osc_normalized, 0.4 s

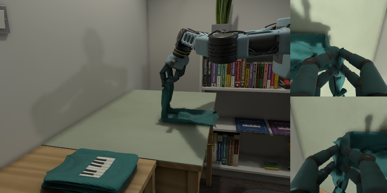R 586 -68 192, 42 -1 -91, -91 1 -42, 0, tips 19 -6 132, 19 9 132, -19 6 130, -19 -12 132. L 587 64 190, 42 0 -91, 91 1 42, 0, tips 19 8 132, 19 -8 132, -19 -8 131, -19 8 132. Base. Camera 319 1173 413, 31 -92 -25, -95 -31 -3

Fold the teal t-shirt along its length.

[0.150, -0.004, 0.001, 0.000, 0.000, 0.000, 1.00, 0.000, 0.000, 0.000, 0.000, 0.000, 0.000, 0.000, 0.000, 0.000, 0.000, 0.000, 0.000, 0.153, -0.007, 0.000, 0.000, 0.000, 0.000, 1.00, 0.000, 0.000, 0.000, 0.000, 0.000, 0.000, 0.000, 0.000, 0.000, 0.000, 0.000, 0.000, -0.153, 0.003, -0.001]
